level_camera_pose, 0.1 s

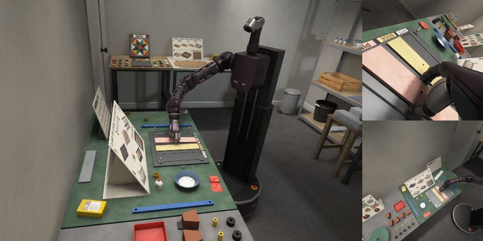R 21 735 1177, -4 100 1, 19 2 -98, 44, tips 13 11 105, 20 67 105, 6 67 105, -8 36 47, -18 35 43. Base. Camera 765, 3 46 89, 100 -7 0
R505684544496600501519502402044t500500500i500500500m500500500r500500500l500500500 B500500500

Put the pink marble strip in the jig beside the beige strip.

R505683544496600501519502402044t500498500i500502500m500502500
